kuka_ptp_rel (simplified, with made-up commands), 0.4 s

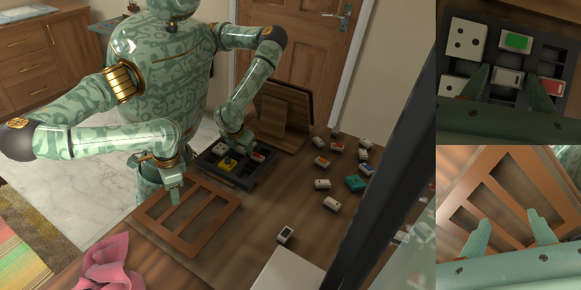R joints 130 78 -121 135 -120 99 -33, 379 -320 111, 0 0 -100, -86 51 0, 57. L joints 121 -9 -121 97 -101 97 -24, 403 12 60, 0 42 -91, 100 0 0, 57. Torso joints 214. Base. Camera 814 -682 740, -46 62 -64, 80 60 -1

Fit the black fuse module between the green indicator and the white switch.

R: PTP_REL {A1 -6.04, A2 -11.94, A3 4.77, A4 -12.03, A5 4.52, A6 -4.17, A7 16.69}
L: PTP_REL {A1 2.97, A2 1.18, A3 1.70, A4 1.50, A5 1.45, A6 1.68, A7 -1.35}
